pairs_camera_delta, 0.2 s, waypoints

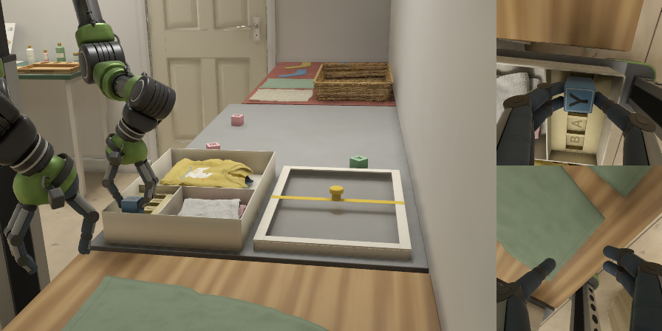R -289 132 872, 3 95 32, -83 20 -52, 65, tips 0 -41 145, 12 40 147, -12 40 147. L -254 77 1261, 6 97 25, -98 1 20, 33, tips 0 25 145, 12 -25 146, -12 -25 146. Base. Camera 560, -3 -95 -32

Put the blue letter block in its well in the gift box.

R: position x=+0 y=+0 z=+0 grip=+1 thumb thumb_x=+0 thumb_y=+0 thumb_z=+0 index index_x=+0 index_y=+0 index_z=+0 middle middle_x=+0 middle_y=+0 middle_z=+0 | L: position x=-1 y=+4 z=+0 rotation rx=+4.0 ry=-0.8 rz=+1.8 grip=-15 thumb thumb_x=+0 thumb_y=-11 thumb_z=-3 index index_x=+0 index_y=+11 index_z=-3 middle middle_x=+0 middle_y=+11 middle_z=-3
